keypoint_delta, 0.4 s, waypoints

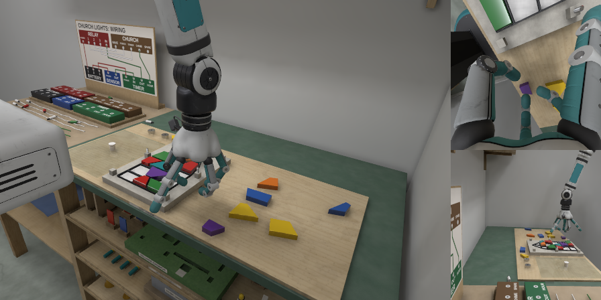R -49 355 525, -1 100 0, 95 1 -30, 40, tips 0 -28 133, 111 -36 131, 16 23 132, -17 23 132, -113 -37 129. Base. Camera 438, 2 44 90, 100 -5 0

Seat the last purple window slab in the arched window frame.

R541539446507500498498499500t500500500i502499498m501500500r500500500l501500501 B500500500
